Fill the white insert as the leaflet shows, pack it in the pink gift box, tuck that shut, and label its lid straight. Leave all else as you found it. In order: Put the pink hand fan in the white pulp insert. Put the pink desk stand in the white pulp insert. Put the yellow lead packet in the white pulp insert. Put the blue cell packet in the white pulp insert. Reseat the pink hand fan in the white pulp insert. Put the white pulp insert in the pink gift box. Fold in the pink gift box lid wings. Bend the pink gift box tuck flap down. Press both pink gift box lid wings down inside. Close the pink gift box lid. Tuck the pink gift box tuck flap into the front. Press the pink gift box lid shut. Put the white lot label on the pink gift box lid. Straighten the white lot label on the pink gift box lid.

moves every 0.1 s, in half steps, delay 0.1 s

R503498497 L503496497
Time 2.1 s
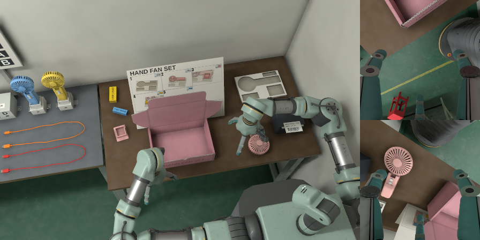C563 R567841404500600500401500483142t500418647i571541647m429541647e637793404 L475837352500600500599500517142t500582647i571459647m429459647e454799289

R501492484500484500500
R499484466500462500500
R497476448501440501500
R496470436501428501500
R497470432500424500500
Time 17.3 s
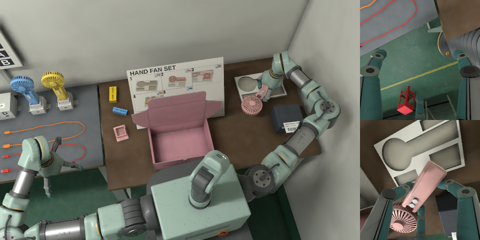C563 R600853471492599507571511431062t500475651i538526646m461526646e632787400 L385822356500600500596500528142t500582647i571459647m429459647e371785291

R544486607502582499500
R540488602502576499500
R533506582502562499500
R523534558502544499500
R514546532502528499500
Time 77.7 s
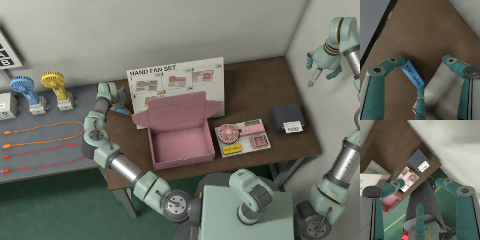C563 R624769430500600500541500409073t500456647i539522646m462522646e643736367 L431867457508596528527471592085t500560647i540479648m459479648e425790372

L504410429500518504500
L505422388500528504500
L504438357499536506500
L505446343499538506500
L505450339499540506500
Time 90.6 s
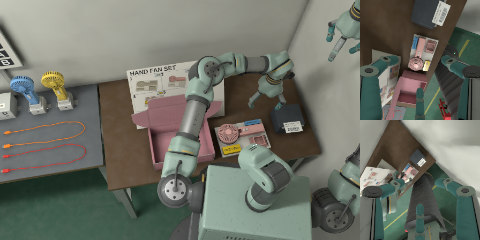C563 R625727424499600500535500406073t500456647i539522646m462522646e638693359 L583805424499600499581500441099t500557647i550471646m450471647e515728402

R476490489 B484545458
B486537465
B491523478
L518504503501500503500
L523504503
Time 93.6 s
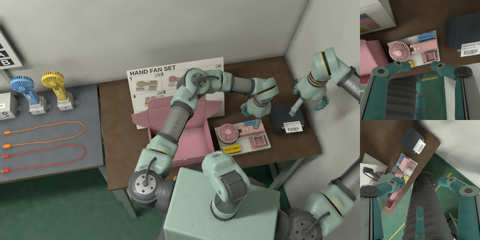C563 R604777400501600500524500403088t500448647i545526646m455526646e649726346 L577830418502600504582496557043t500532645i525486645m476486645e510747404

R448658459499504502500 L497550503502418496500
R450658460 L497552503502418496500
R449658462 L497552503502418496500i501499500
R450658460500502500500 L495552502501418498500
R450658460 L495550502501418498500
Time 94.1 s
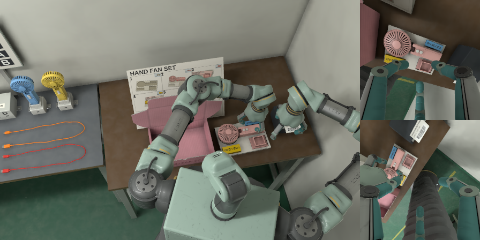C563 R596806393500600500522500402088t500448647i545526646m455526646e650743349 L577840419501600506544495590055t500536647i531483647m469482647e511754403

R450658460 L495550502502420496500
R450658460502502501500 L497550503503420497500
R449658462 L497548503503422497500
R455660466 L497534501503440499500
R464656472 L496520498
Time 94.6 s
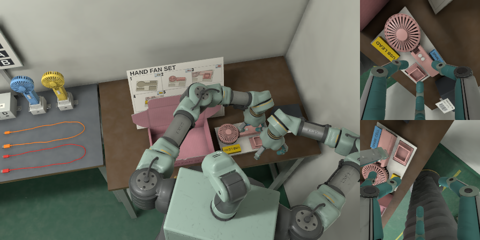C563 R586838386500600500521500402088t500448647i545526646m455526646e647765351 L576850420499600507490493599056t500536647i531482647m469482647e513763401

R476616479
R486566488
hold
hold
hold
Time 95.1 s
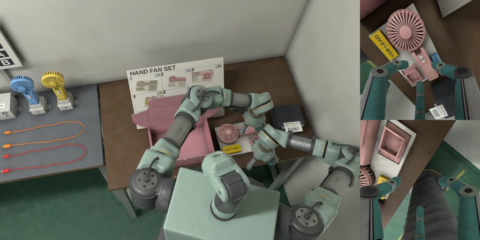C563 R583857383500600500521500402088t500448647i545526646m455526646e642779350 L576852420498600507480493598056t500536647i531482647m469482647e514766401

R499498497
hold
L496496498
R496496500 L494496500
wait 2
L496498498
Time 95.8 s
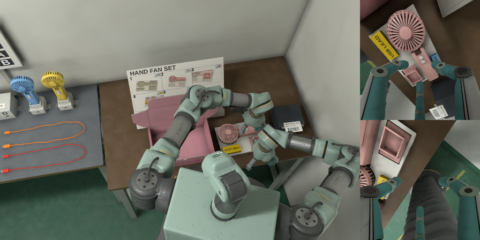C563 R583857383500600500521500402088t500448647i545526646m455526646e642780350 L576852420498600507480493598056t500536647i531482647m469482647e513766401

hold
hold
hold
Lt500517500i495503500m505503500
hold
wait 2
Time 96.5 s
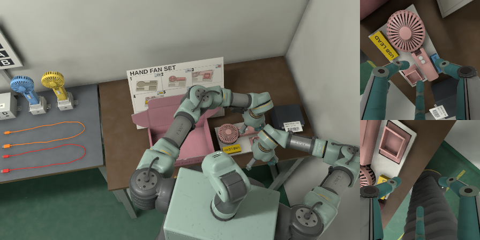C563 R583857383500600500521500402088t500448647i545526646m455526646e642779350 L576852420498600507480493598059t500548647i528484647m472484647e513766401

Lt500501500
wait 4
R501522498 L501520498
R503546499 L503544499
R503566497 L503564497
R503568499 L501568498
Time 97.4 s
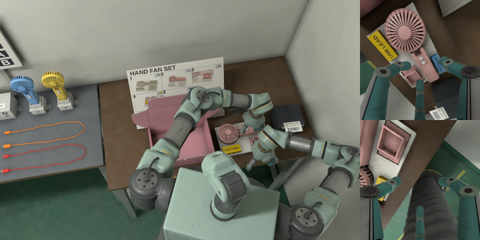C563 R583861383500600500521500402088t500448647i545526646m455526646e641783350 L576856420498600507480493598059t500552647i526485647m474485647e515770399

R501558498501502498500 L499560497
R499546497 L497546497
R496532498 L494532498
R496522498500500500500 L496520498
hold
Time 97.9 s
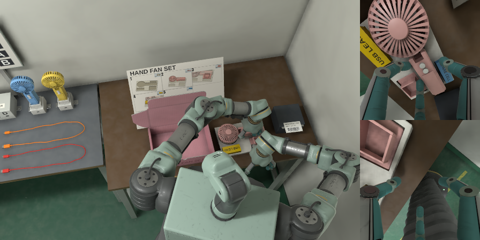C563 R584871383500600500520500402088t500448647i545526646m455526646e639788348 L577867420498600507480493598059t500552647i526485647m474485647e517777396

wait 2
L496498498
hold
Lm499500499
hold
Lt500489500
Lt500485502
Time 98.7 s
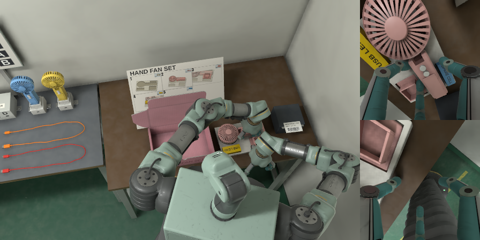C563 R583873383500600500520500402088t500448647i545526646m455526646e639789348 L577869421498600507480493598059t500552647i526485647m474485646e518778395

Lt500493504
Lt500492504m500500501
L497496497t500490502
Lt500485500
Lt500484499m501500500
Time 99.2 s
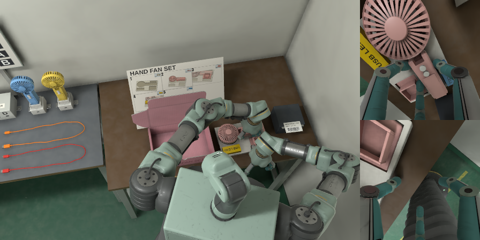C563 R583873383500600500520500402088t500448647i545526646m455526646e639789348 L577869421498600507480493598050t500538651i526485647m473485647e518778395

Lt500482498m502502500
Lt500482497i501504499m502504499
Li501507499m502507499
Li501510498m502511498
Li501513498m502514497
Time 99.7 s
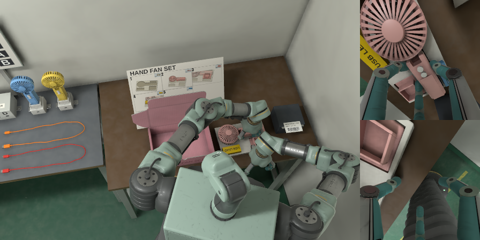C563 R583873383500600500520500402088t500448647i545526646m455526646e639789348 L577868421498600508480492598048t500532652i526481647m474481647e518778395

hold
hold
hold
L497498492498500499500
R498498499 L498498488
R497498503 L499498482
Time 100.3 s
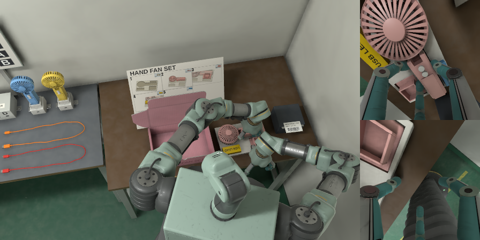C563 R583873383500600500520500402088t500448647i545526646m455526646e639789348 L577868420498600508480492598048t500534653i527484647m474484647e518778395

R497498507 L499498480
L499498482
R498496506 L499498487
hold
hold
